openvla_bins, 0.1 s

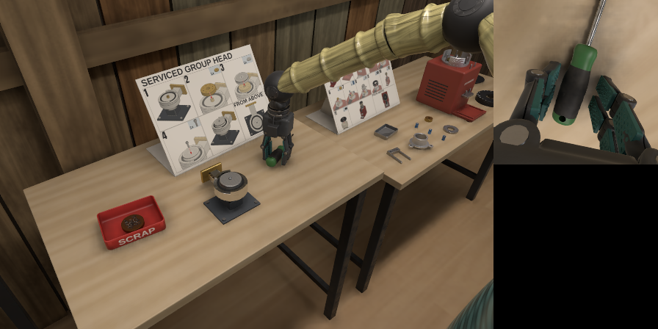R 94 -32 1143, 2 79 62, 90 26 -35, 50. Camera 704, -2 -79 -62

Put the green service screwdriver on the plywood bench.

128 125 126 128 128 128 114
